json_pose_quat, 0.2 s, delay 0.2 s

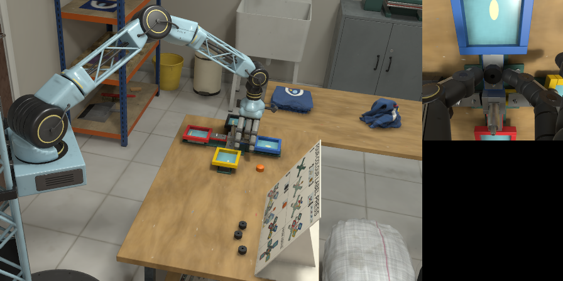R 891 142 72, 2 2 -100, -63 -78 -3, 25, tips 0 -25 175, 30 95 176, 0 23 178, -30 95 176. Base. Camera -28 -1409 1117, 37 77 -52, 92 -39 7
{"arm": {"position": [0.891, 0.142, 0.072], "rotation": [0.015, -0.943, 0.332, -0.008], "gripper": 0.025, "thumb": [0.000, -0.025, 0.175], "index": [0.030, 0.095, 0.176], "middle": [0.000, 0.023, 0.178], "ring": [-0.030, 0.095, 0.176]}, "base": [0.000, 0.000, 0.000]}

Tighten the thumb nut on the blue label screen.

{"arm": {"position": [0.891, 0.141, 0.076], "rotation": [0.016, -1.000, 0.017, -0.002], "gripper": 0.031, "thumb": [0.000, -0.029, 0.175], "index": [0.030, 0.100, 0.173], "middle": [0.000, 0.026, 0.177], "ring": [-0.030, 0.101, 0.173]}}
